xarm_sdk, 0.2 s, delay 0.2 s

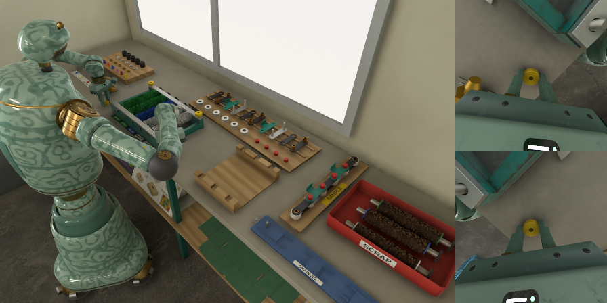R 366 -292 14, -1 1 -100, 91 -41 -1, 30. L 352 296 14, -1 -1 -100, -92 -38 1, 31. Base. Camera -122 -1181 888, 50 56 -66, 74 -68 -2
right.set_servo_cartesian([365.8, -291.6, 13.8, -179.2, -0.3, 65.6])
right.set_gripper_position(234)
left.set_servo_cartesian([352.4, 296.0, 13.6, 179.2, -0.1, -67.5])
left.set_gripper_position(238)
base.move(0.0, 0.0, 0.0)

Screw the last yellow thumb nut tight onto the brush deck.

right.set_servo_cartesian([366.0, -292.0, 55.6, -179.2, -0.4, 65.6])
right.set_gripper_position(164)
left.set_servo_cartesian([352.2, 296.0, 48.5, 179.2, -0.1, -67.5])
left.set_gripper_position(170)
base.move(-0.1, 0.0, 0.0)
